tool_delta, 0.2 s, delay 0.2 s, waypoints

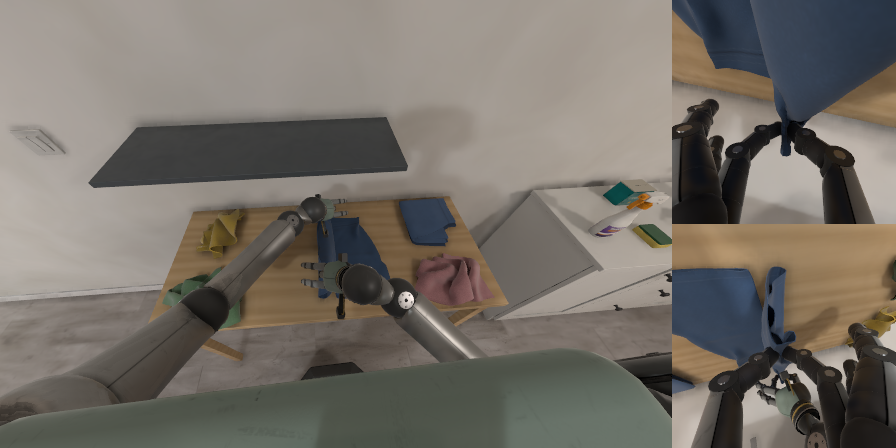R -15 606 291, -28 82 50, -96 -23 -15, 1, tips 0 -14 145, 23 77 146, 0 4 147, -23 78 145. L -40 661 585, 12 74 66, -98 18 -3, 0, tips 0 11 145, 23 -78 145, 0 -6 148, -23 -79 145. Base. Head -6 52. Camera 768, 0 79 61, 100 0 0

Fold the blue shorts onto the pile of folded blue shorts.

R501507502498501498499t500514494i500500500m500481489r500500500 L500504500501500502501t500473484i500500500m500541471r500500500 B501489505 E500499
